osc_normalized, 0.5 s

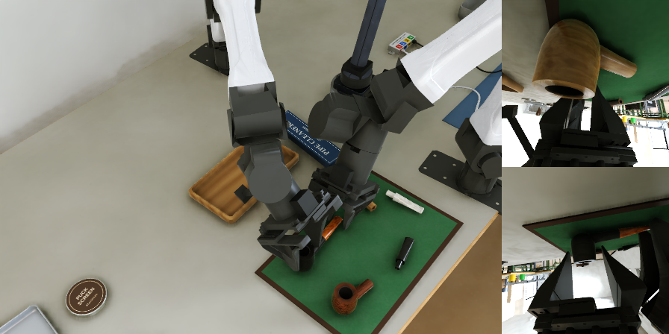R 394 149 37, 1 67 -74, -100 1 -1, 54. L 289 151 17, 56 1 -83, -1 100 1, 30. Camera 782 394 772, -49 -44 -75, -63 78 -4

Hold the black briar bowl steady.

[0.006, -0.002, -0.003, 0.007, 0.000, 0.000, 0.17, 0.000, 0.000, 0.000, 0.000, 0.001, -0.005, 0.19]
